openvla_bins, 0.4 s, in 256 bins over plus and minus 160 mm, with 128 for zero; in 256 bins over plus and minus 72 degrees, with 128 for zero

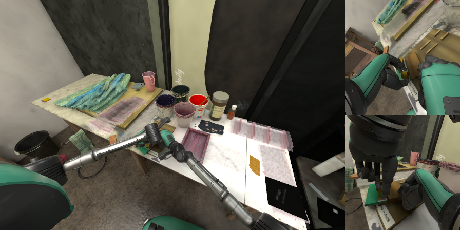R -96 138 672, -63 30 72, -15 -95 27, 0, tips 21 44 80, 18 41 121, 6 44 75, -10 40 66, -22 38 60. L -135 162 635, 6 73 69, 80 38 -47, 22, tips 15 -28 124, 24 -64 125, 6 -66 125, -10 -40 66, -21 -39 59. Base. Camera 595, -4 -73 -69

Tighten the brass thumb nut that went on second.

128 128 128 128 128 128 0 128 128 128 126 131 130 128 128 128 128 128 128 128 128 128 128 130 127 133 184 182 8 129 119 125 127 134 127 128 131 126 128 128 126 128 128 127 128 128 128
